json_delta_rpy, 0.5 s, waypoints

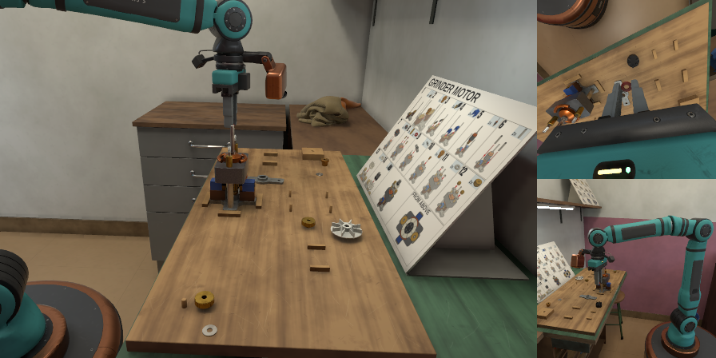R 506 340 151, 0 0 -100, -3 100 0, 18. Camera 807 -484 357, -22 90 -38, 97 25 2

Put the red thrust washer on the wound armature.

{"arm": {"position": {"x": 59.9, "y": -157.7, "z": 58.5}, "rotation": {"roll": -0.5, "pitch": -0.2, "yaw": 10.1}, "grip": 0.07}}
